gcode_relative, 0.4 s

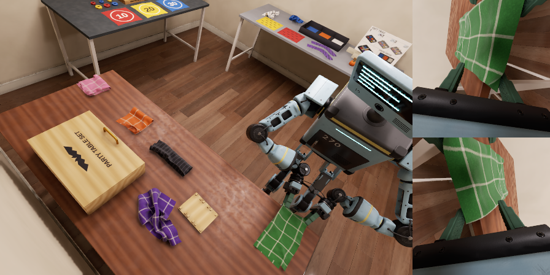R 449 -34 10, 88 22 -42, 42 2 91, 64. L 452 81 10, 88 -21 -42, -43 0 -90, 64. Base. Camera 1169 -207 1005, -57 -30 -76, -64 75 19

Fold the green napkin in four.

T1 G91 G1 X-0.7 Y0.2 Z2.5 A0.0 B-1.0 C0.0 S64.2
T2 G91 G1 X-1.6 Y0.2 Z2.6 A-0.1 B-1.2 C0.0 S63.6
